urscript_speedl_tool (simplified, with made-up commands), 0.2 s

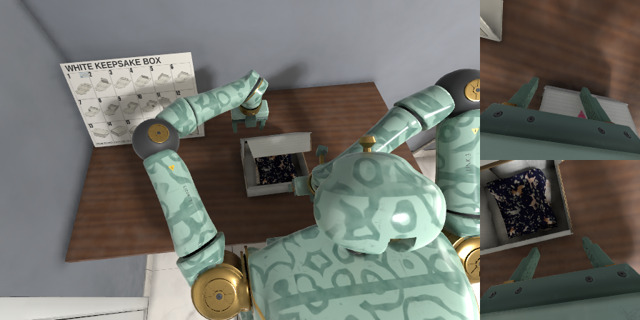R 185 680 293, -3 94 34, 99 -1 11, 81. L 13 663 511, -3 99 13, 99 1 12, 79. Base. Camera 764, -2 87 50, 100 2 0

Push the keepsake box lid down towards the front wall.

right: speedl(in_tool([-0.014, -0.136, 0.042, 0.00, 0.28, -0.03]), a=5)
right: rq_move(67)
left: speedl(in_tool([-0.024, 0.128, 0.014, 0.02, -0.01, 0.00]), a=5)
left: rq_move(71)
set_base([0.000, 0.000, 0.00])
